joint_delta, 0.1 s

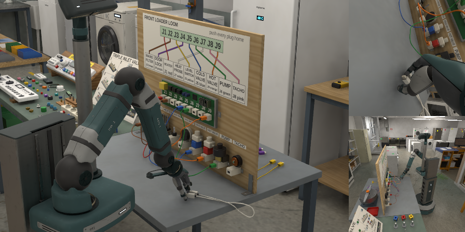R joints -86 40 119 -20 -30, 99 531 17, 31 11 -94, -34 94 0, 18, tips 15 24 124, 15 70 125, 7 43 74. Torso joints 668. Base. Camera 1186 -979 995, -57 75 -33, 80 60 -1

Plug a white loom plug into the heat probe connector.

R502503493504501500t500500500i499500501m500500500 B500500500
